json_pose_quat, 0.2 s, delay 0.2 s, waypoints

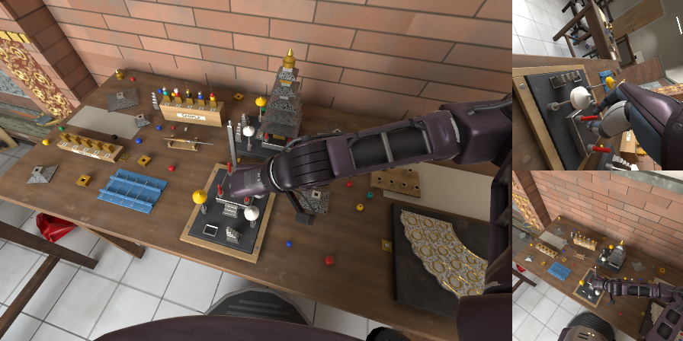R 358 55 879, 33 9 -94, -18 98 3, 6, tips 12 26 104, 13 53 105, 6 37 59, -9 34 53, -18 34 48. Base. Head 7 56. Camera 122 6 1323, 56 6 -83, 11 -99 0
{"arm": {"position": [0.358, 0.055, 0.879], "rotation": [0.170, -0.085, 0.981, 0.030], "gripper": 0.006, "thumb": [0.012, 0.026, 0.104], "index": [0.013, 0.053, 0.105], "middle": [0.006, 0.037, 0.059], "ring": [-0.009, 0.034, 0.053], "little": [-0.018, 0.034, 0.048]}, "base": [0.000, 0.000, 0.000], "head": [0.114, 0.974]}

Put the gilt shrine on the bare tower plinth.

{"arm": {"position": [0.356, 0.055, 0.883], "rotation": [0.170, -0.085, 0.981, 0.029], "gripper": 0.011, "thumb": [0.013, 0.022, 0.104], "index": [0.012, 0.056, 0.105], "middle": [0.006, 0.037, 0.062], "ring": [-0.009, 0.034, 0.054], "little": [-0.017, 0.033, 0.049]}, "head": [0.112, 0.974]}
